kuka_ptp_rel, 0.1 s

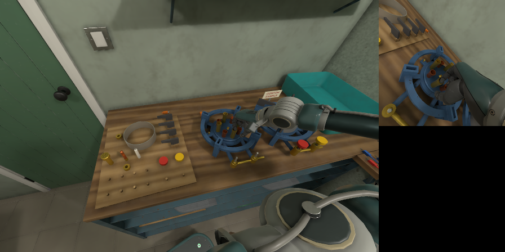R joints 59 113 -80 128 68 -32 30, 363 -405 117, 4 -1 -100, 100 1 4, 13, tips 15 25 124, 15 64 124, 7 43 74, -10 41 66, -22 40 59. Torso joints 723. Base. Head -28 48. Camera 116 -39 583, 59 -31 -74, -47 -88 0

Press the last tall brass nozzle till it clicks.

PTP_REL {A1 0.05, A2 0.52, A3 1.26, A4 0.22, A5 1.74, A6 -0.80, A7 -1.08}
GRIP(15.9)
SET_index({index_x 0.0, index_y 2.1, index_z 0.9})
